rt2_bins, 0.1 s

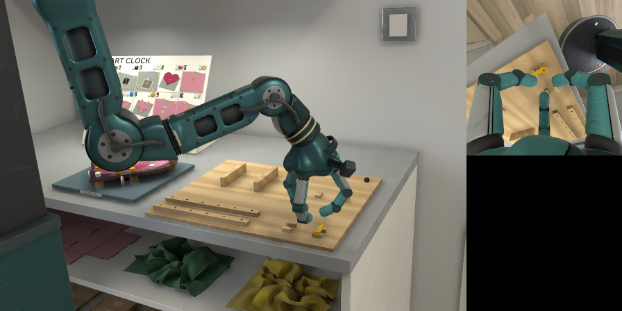R 349 -264 904, 0 1 -100, -59 80 1, 28, tips 0 -22 137, 19 11 136, -20 11 137. Base. Camera -411 -641 1314, 77 55 -32, 56 -82 -7

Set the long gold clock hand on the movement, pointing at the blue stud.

0 127 125 128 128 128 128 206 128 128 128 128 128 128 128 128 128 128 128 128
